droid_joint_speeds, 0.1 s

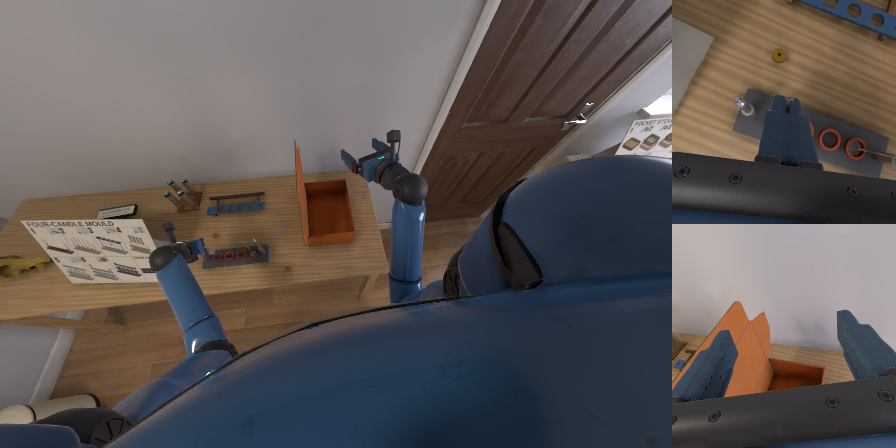R joints 18 -4 141 25 -66 163, 537 -278 1278, 96 8 -26, 8 -100 0, 94. L joints 16 9 89 14 -63 157, 608 321 968, 60 -5 -80, -8 -100 0, 2. Torso joints 830. Base. Camera 91 -24 1739, 46 -18 -87, -37 -93 0

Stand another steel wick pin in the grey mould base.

[-0.01, 0.00, 0.01, -0.01, 0.00, 0.00, 0.00, 0.02, -0.06, -0.02, 0.02, 0.08, -0.04, 1.00, 0.000, 0.000, 0.000, 0.00]
